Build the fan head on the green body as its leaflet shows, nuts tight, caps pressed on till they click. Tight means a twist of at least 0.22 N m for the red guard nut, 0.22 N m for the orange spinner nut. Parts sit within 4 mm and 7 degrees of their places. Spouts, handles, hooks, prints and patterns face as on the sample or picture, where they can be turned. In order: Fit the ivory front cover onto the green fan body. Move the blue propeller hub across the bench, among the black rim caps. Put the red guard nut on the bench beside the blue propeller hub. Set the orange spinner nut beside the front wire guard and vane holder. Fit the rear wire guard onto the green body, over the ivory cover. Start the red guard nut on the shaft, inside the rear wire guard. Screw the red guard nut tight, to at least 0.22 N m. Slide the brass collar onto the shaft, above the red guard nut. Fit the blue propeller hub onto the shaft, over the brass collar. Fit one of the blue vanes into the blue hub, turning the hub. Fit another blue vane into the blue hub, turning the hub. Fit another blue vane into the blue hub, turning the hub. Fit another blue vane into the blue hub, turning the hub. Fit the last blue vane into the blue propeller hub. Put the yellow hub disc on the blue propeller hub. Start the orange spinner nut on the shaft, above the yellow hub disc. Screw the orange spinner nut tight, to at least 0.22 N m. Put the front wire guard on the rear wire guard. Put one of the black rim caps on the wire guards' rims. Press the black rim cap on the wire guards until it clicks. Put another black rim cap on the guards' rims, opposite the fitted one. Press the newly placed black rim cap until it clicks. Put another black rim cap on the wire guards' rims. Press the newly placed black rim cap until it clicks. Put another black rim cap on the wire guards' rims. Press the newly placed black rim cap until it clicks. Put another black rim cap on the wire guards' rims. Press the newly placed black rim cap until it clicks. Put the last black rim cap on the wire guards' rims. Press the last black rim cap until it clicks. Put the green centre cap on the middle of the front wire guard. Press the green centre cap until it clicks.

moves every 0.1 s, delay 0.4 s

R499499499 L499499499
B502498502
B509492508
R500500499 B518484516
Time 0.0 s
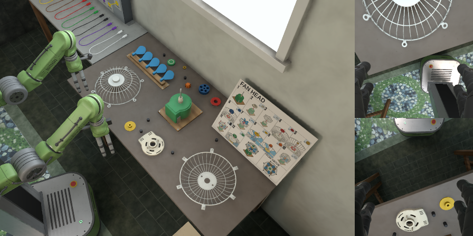C558 R422799409500600500465500594126t518426647i518574647m482574647r482426647e367761361 L381799495500600500535500406126t518574647i518426647m482426647r482574647e326763448

B527476524
B535469530
B542464536
B548460541
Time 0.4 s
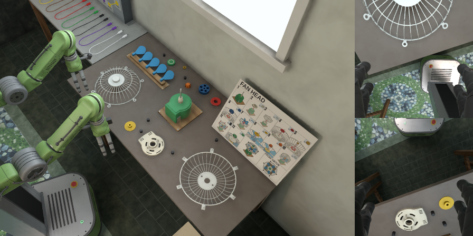C558 R425798410501600500463501593126t518426647i518574647m482574647r482426647e372761361 L382799495501600500537500407126t518574647i518426647m482426647r482574647e329763446

B551457545
B553455546
B553455546
B552457545
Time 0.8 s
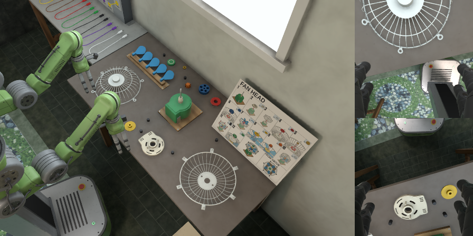C558 R443799414500600500454500589126t518426647i518574647m482574647r482426647e394761360 L392799493500600500546500411126t518574647i518426647m482426647r482574647e343763441

B548459542
B543463538
B536469532
B529475525
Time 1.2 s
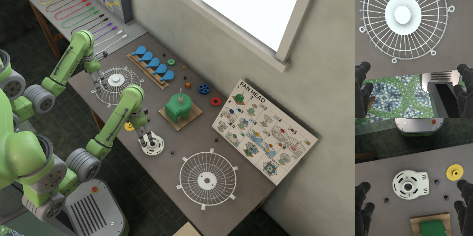C558 R465799422500600500443500582126t518426647i518574647m482574647r482426647e424761362 L404799494500600500557500418126t518574647i518426647m482426647r482574647e362763435

B520482518
B511490510
hold
hold
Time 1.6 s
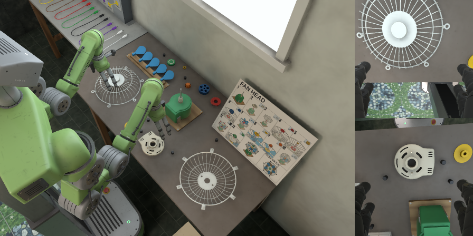C558 R481799430500600500435500576126t518426647i518574647m482574647r482426647e444761366 L413799496500600500565500424126t518574647i518426647m482426647r482574647e376763433

hold
hold
hold
hold
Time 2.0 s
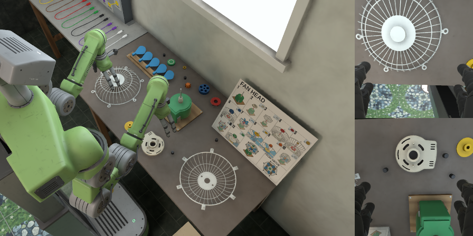C558 R482799431500600500434500575126t518426647i518574647m482574647r482426647e448761367 L413799496500600500566500425126t518574647i518426647m482426647r482574647e379763433

hold
hold
hold
R497501497500508500500t500503500i500498500m500498500r500502500
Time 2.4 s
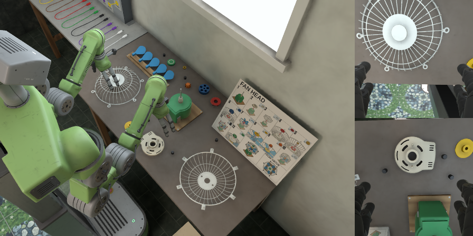C558 R482799432500600500434500575126t518426647i518574647m482574647r482426647e448761367 L413799497500600500566500425126t518574647i518426647m482426647r482574647e379763433

R496505495500517500500t500508500i500492500m500492500r500508500
R494508492500527500500t500512500i500488500m500488500r500512500
R492510491500535500500t500510500i500489500m500489500r500511500
R490511490500542500500t500507500i500490500m500489500r500510500e494514491
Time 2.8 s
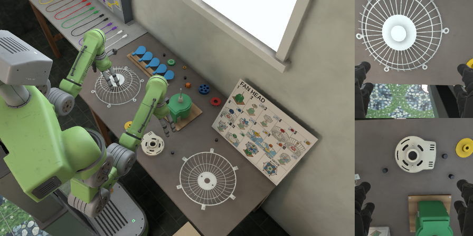C558 R482799431500600500437500578126t518427647i518573647m482573647r482427647e448761367 L413799496500600500566500425126t518574647i518426647m482426647r482574647e379763433

R489512489500545500500t500505500i500489500m500489500r500511500e493511489
R490512489500547500500t500505500i500489500m500489500r500511500e493508488
R490513490500547500500t500506500i500489500m500489500r500511500e493508488
R490515490500546500500t500507500i500489500m500489500r500511500e493509487
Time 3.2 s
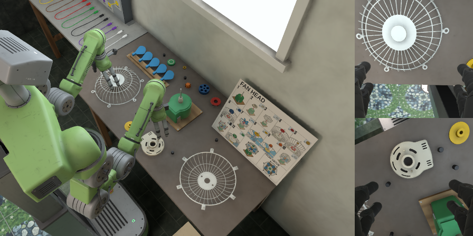C558 R479803428500600500479500598103t518440647i518559647m482559647r482441647e446767364 L413799497500600500566500425126t518574647i518426647m482426647r482574647e379763433

R490518489500544500500t500508500i500489500m500489500r500511500e493511486 Le500500501
R492523490501538500500t500509500i500489500m500489500r500511500e493515487 Le500499500
R493527492501530500500t500509500i500488500m500488500r500512500
R495525495500518500500t500509500i500489500m500490500r500511500
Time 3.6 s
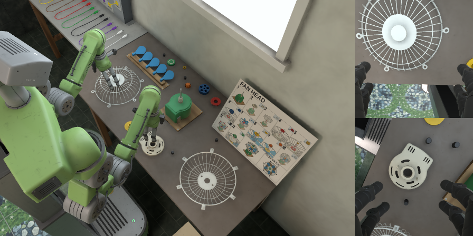C558 R475809424500600500543500590081t518448647i518545647m482545647r482455647e443771359 L413799496500600500566500425126t518574647i518426647m482426647r482574647e379763433

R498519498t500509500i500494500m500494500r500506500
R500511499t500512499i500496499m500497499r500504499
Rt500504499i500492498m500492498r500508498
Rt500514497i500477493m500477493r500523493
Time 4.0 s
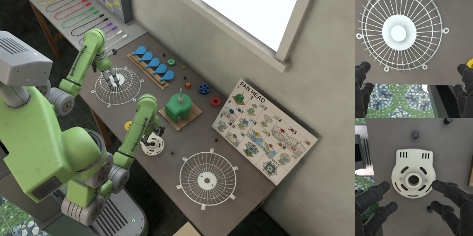C558 R472819421500600500577500564056t518459647i518532647m482531647r482468647e441778354 L413799496500600500566500425126t518574647i518426647m482426647r482574647e379763433

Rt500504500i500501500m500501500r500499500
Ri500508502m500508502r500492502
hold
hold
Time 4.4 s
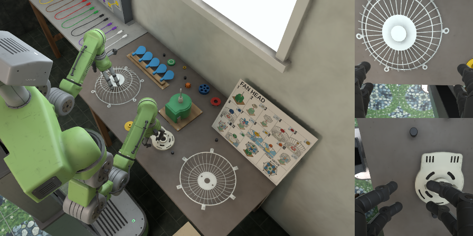C558 R472822421500600500578500563033t518471646i518520645m482520645r482480645e441779354 L413799497500600500566500425126t518574647i518426647m482426647r482574647e379763433

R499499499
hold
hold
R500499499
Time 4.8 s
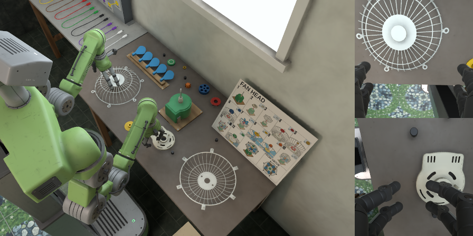C558 R472822421500600500578500563039t518473646i518527647m482528647r482473647e441779354 L413799496500600500566500425126t518574647i518426647m482426647r482574647e379763433

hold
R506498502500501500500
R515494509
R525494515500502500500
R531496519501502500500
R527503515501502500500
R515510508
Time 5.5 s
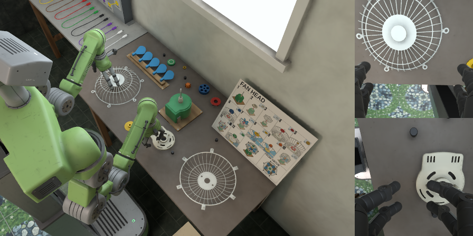C558 R474821422500600500578500562039t518473646i518528647m482528647r482472647e442779356 L413799496500600500566500425126t518574647i518426647m482426647r482574647e379763433

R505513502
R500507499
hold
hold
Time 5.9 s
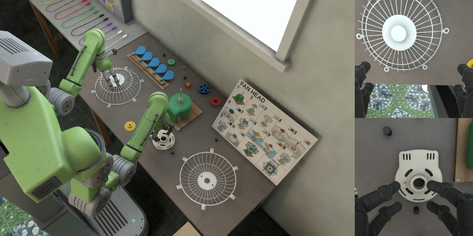C558 R485821429500600500580500560039t518473646i518528647m482528647r482472647e448778364 L414799497500600500566500425126t518574647i518426647m482426647r482574647e379763433

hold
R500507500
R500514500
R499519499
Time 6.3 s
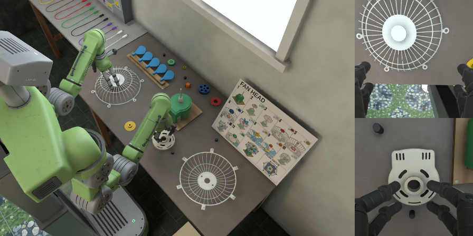C558 R485824429500600500580500560039t518473646i518528647m482528647r482472647e448780364 L413799496500600500566500425126t518574647i518426647m482426647r482574647e379763433

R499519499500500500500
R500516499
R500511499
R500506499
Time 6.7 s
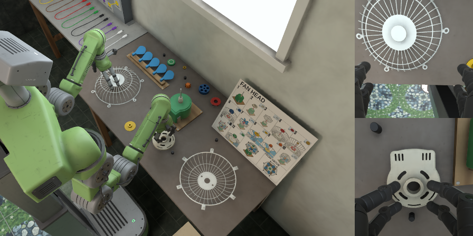C558 R485828429500600500580500560039t518473646i518528647m482528647r482472647e447782364 L413799497500600500566500425126t518574647i518426647m482426647r482574647e379763433

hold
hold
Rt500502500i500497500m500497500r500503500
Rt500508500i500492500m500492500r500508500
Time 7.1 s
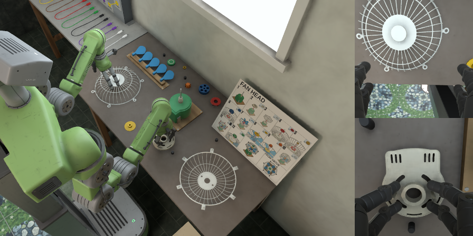C558 R485834429500600500580500560039t518473646i518528647m482528647r482472647e447784363 L413799496500600500566500425126t518574647i518426647m482426647r482574647e379763433

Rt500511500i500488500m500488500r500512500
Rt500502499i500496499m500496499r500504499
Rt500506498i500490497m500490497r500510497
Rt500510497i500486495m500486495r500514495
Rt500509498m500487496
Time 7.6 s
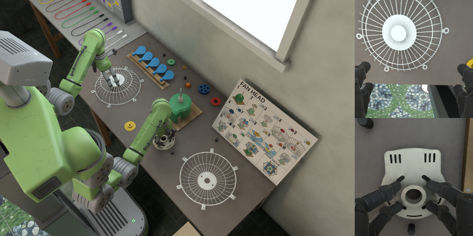C558 R485834429500600500580500560029t518478646i518523647m482523647r482477647e447784363 L413799496500600500566500425126t518574647i518426647m482426647r482574647e379763433

Rt500505498i500491497m500491497r500510497
hold
hold
R499494499
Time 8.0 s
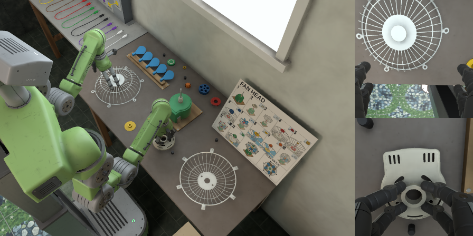C558 R485834429500600500580500560019t519482646i518517646m482518646r482482646e447784363 L413799497500600500566500425126t518574647i518426647m482426647r482574647e379763433

R499487499
R500476500500499500500
R501466502499497500500
R502452509499491500500
R503443515500484500500
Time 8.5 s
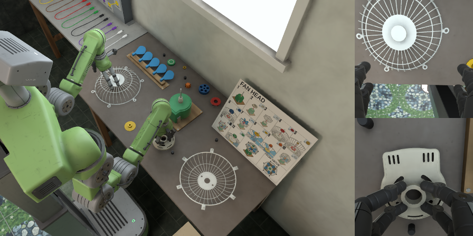C558 R485833429500600500580500560019t519482645i518517646m482518646r482482646e447783363 L413799497500600500566500425126t518574647i518426647m482426647r482574647e379763433

R506442521500477500500t500507498i500489496m500489496r500512496
R508447523500472500500t500508497i500487495m500487495r500514495
R511451525500467500500i500486495r500515494
R513455526500464500500t499508497m500487495
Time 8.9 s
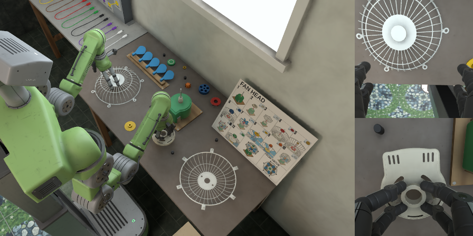C558 R486817432500600500574500567019t519482645i518517646m482518646r482482646e450774369 L413799496500600500566500425126t518574647i518426647m482426647r482574647e379763433

R514459527500463500500
R515462527500462500500
R517467529500460500500r500514495e515456527 Le500501501
R519472530501459500500e517464529
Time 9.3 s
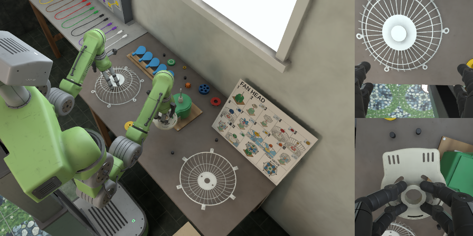C558 R490796442500600500541500591018t519483645i518517645m482517645r482482646e455756379 L413799497500600500566500425126t518574647i518426647m482426647r482574647e379763433

R520479533501459500500e518475532
R521488534501460499500e519485534
R518496532501466499500e516488531
R514505526501475499500
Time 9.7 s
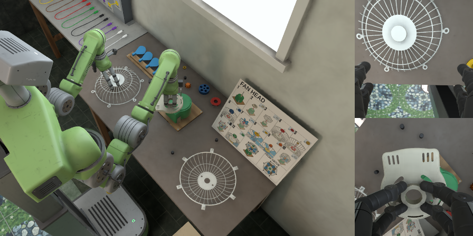C558 R497781454500600499487501599018t519483645i518517645m482517645r482482645e462738391 L413799497500600500566500425126t518574647i518426647m482426647r482574647e379763433

R508510516501485500500
R503511506
R500508500
R500503498501500499500
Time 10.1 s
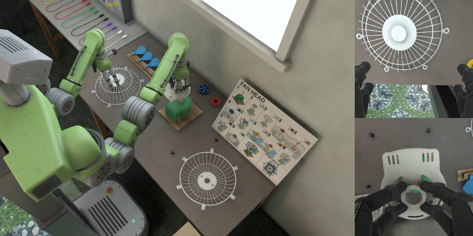C558 R505777468500600499439501580018t519483645i518517645m482517645r482482645e469732403 L413799497500600500566500425126t518574647i518426647m482426647r482574647e379764433

R500500498
hold
hold
hold
